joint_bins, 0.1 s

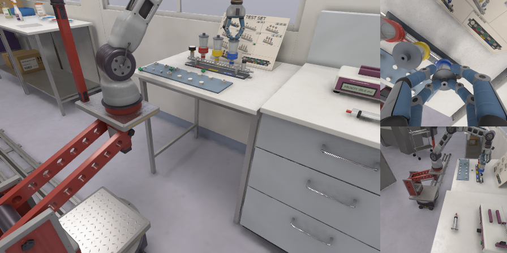R joints 18 33 72 0 75 34, 908 -201 1058, 0 0 -100, 62 -78 1, 26, tips 18 -21 146, 18 21 147, -18 15 148, -18 -12 147. Torso joints 354. Base. Camera -240 -769 1316, 67 50 -55, 60 -80 0

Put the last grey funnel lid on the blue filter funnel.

128 128 128 128 128 128 60 128 126 128 128 130 128 128 130 128 128 126 128 128 128 128 128
